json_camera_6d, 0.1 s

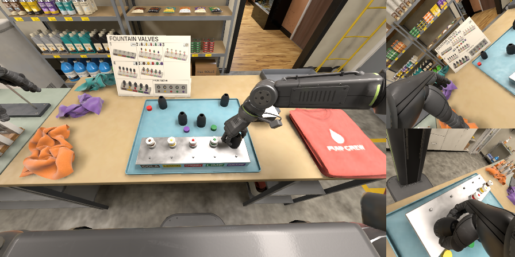R 163 41 522, 28 51 81, -91 40 7, 39, tips 13 15 104, 20 66 105, 5 66 105, -8 34 49, -17 33 44. L -409 -64 323, 0 60 80, 3 80 -60, 81, tips 13 10 103, 18 -89 104, 3 -89 105, -11 -90 102, -24 -88 86. Base. Head -1 53. Camera 528, 0 -60 -80
{"right": {"position": [0.163, 0.041, 0.522], "rotation": [0.292, 0.763, -0.577, -0.913, 0.402, 0.069], "gripper": 0.039, "thumb": [0.013, 0.015, 0.104], "index": [0.020, 0.066, 0.105], "middle": [0.005, 0.066, 0.105], "ring": [-0.008, 0.034, 0.049], "little": [-0.017, 0.033, 0.044]}, "left": {"position": [-0.409, -0.064, 0.323], "rotation": [1.000, -0.022, 0.013, 0.025, 0.798, -0.602], "gripper": 0.081, "thumb": [0.013, 0.010, 0.103], "index": [0.018, -0.089, 0.104], "middle": [0.003, -0.089, 0.105], "ring": [-0.011, -0.090, 0.102], "little": [-0.024, -0.088, 0.086]}, "base": [0.000, 0.000, 0.000], "head": [-0.024, 0.924]}

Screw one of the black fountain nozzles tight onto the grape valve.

{"right": {"position": [0.164, 0.042, 0.522], "rotation": [-0.268, 0.773, -0.575, -0.920, -0.027, 0.392], "gripper": 0.024, "thumb": [0.015, 0.034, 0.100], "index": [0.019, 0.056, 0.104], "middle": [0.005, 0.056, 0.103], "ring": [-0.008, 0.035, 0.048], "little": [-0.017, 0.034, 0.044]}, "left": {"position": [-0.409, -0.064, 0.323], "rotation": [1.000, -0.022, 0.013, 0.025, 0.798, -0.602], "gripper": 0.081, "thumb": [0.013, 0.010, 0.103], "index": [0.018, -0.089, 0.104], "middle": [0.003, -0.089, 0.105], "ring": [-0.011, -0.090, 0.102], "little": [-0.024, -0.088, 0.086]}, "base": [0.000, 0.000, 0.000], "head": [-0.024, 0.924]}
